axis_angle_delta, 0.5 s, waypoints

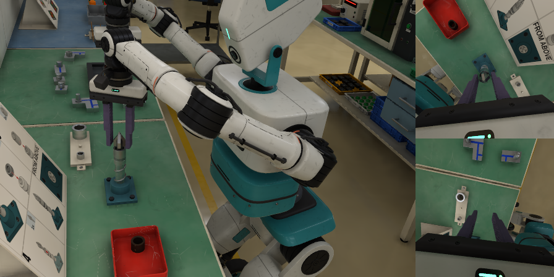R 358 -328 201, 0 0 -100, -100 8 0, 44. L 421 -53 161, 1 1 -100, 86 -51 0, 38. Base. Camera 631 879 747, -38 -77 -51, -92 39 9

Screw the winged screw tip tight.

right position: 0.0 0.0 0.0
left position: 0.0 0.1 0.0; rotation: -0.01 0.00 1.00 63.1
base: 0.0 0.0 0.0
